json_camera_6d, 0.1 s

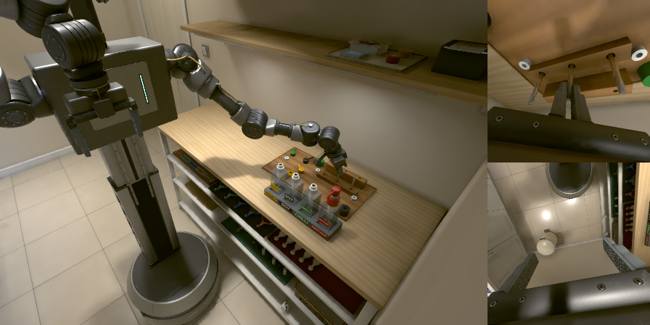R -303 -51 582, 2 79 61, 75 -42 51, 110. L 435 42 1129, 44 67 60, -14 -60 78, 9. Base. Camera 819, -2 -79 -61
{"right": {"position": [-0.303, -0.051, 0.582], "rotation": [-0.659, -0.449, 0.603, 0.751, -0.416, 0.512], "gripper": 0.110}, "left": {"position": [0.435, 0.042, 1.129], "rotation": [-0.888, 0.426, 0.172, -0.138, -0.604, 0.785], "gripper": 0.009}, "base": [0.000, 0.000, 0.000]}

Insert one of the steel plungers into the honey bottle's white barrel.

{"right": {"position": [-0.303, -0.051, 0.582], "rotation": [-0.659, -0.449, 0.603, 0.751, -0.416, 0.512], "gripper": 0.110}, "left": {"position": [0.435, 0.042, 1.129], "rotation": [-0.888, 0.426, 0.172, -0.138, -0.604, 0.785], "gripper": 0.000}, "base": [0.000, 0.000, 0.000]}
